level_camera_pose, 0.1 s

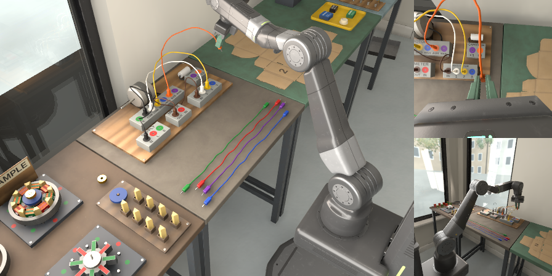R 25 805 1316, -25 94 22, 49 -7 87, 11. Base. Camera 1839, -2 71 71, 100 3 0
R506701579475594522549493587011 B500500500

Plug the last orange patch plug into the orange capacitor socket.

R501700582462588530553494584000
